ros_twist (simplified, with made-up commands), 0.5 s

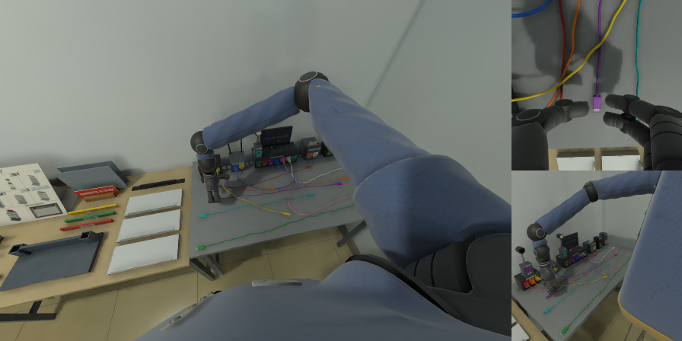R 657 90 827, 0 3 -100, -99 10 0, 22, tips 0 -23 158, 15 22 160, -15 21 160. Base. Head -12 50. Camera 133 -19 1623, 62 -13 -77, -21 -98 0

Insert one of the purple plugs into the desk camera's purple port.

twist: {linear: {x: -0.003, y: 0.001, z: -0.014}, angular: {x: 0.00, y: -0.01, z: 0.06}}
gripper: {position: 0.021}
thumb: {thumb_x: 0.000, thumb_y: 0.000, thumb_z: 0.000}
index: {index_x: 0.000, index_y: 0.000, index_z: 0.000}
middle: {middle_x: 0.000, middle_y: 0.000, middle_z: 0.000}
cmd_vel: {linear: {x: 0.000, y: 0.000}, angular: {z: 0.000}}
head: {pan: 0.00, tilt: 0.00}
